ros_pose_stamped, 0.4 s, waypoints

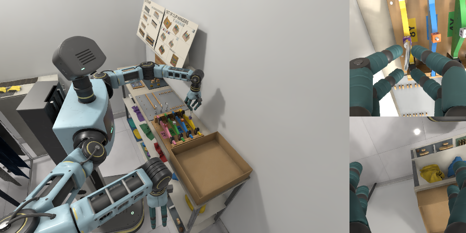R 290 -376 214, 0 0 -100, 0 100 0, 112, tips 19 -66 131, 19 66 131, -19 66 131, -19 -66 131. L 593 191 183, 0 0 -100, -99 -11 0, 10, tips 18 12 131, 19 -14 131, -19 -13 131, -19 12 131. Base. Camera 260 -618 874, 20 71 -67, 98 -20 7
right_pose: {position: {x: 0.2900, y: -0.3757, z: 0.2144}, orientation: {x: 0.001, y: -1.000, z: -0.001, w: 0.001}}
right_gripper: {position: 0.1117}
right_thumb: {thumb_x: 0.0186, thumb_y: -0.0658, thumb_z: 0.1312}
right_index: {index_x: 0.0186, index_y: 0.0657, index_z: 0.1312}
right_middle: {middle_x: -0.0186, middle_y: 0.0657, middle_z: 0.1312}
right_ring: {ring_x: -0.0186, ring_y: -0.0657, ring_z: 0.1312}
left_pose: {position: {x: 0.5931, y: 0.1909, z: 0.1834}, orientation: {x: -0.746, y: 0.665, z: -0.002, w: 0.001}}
left_gripper: {position: 0.0097}
left_thumb: {thumb_x: 0.0184, thumb_y: 0.0116, thumb_z: 0.1313}
left_index: {index_x: 0.0186, index_y: -0.0142, index_z: 0.1314}
left_middle: {middle_x: -0.0186, middle_y: -0.0130, middle_z: 0.1306}
left_ring: {ring_x: -0.0186, ring_y: 0.0120, ring_z: 0.1310}
base: {forward: 0.0000, left: 0.0000, turn_left: 0.000}

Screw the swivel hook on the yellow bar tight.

right_pose: {position: {x: 0.2901, y: -0.3759, z: 0.2142}, orientation: {x: 0.001, y: -1.000, z: 0.000, w: 0.001}}
left_pose: {position: {x: 0.5939, y: 0.1911, z: 0.1936}, orientation: {x: -0.968, y: 0.251, z: 0.000, w: 0.001}}
left_gripper: {position: 0.0150}
left_thumb: {thumb_x: 0.0184, thumb_y: 0.0160, thumb_z: 0.1313}
left_index: {index_x: 0.0186, index_y: -0.0153, index_z: 0.1313}
left_middle: {middle_x: -0.0186, middle_y: -0.0150, middle_z: 0.1316}
left_ring: {ring_x: -0.0186, ring_y: 0.0154, ring_z: 0.1311}
base: {forward: -0.0001, left: 0.0001, turn_left: 0.000}
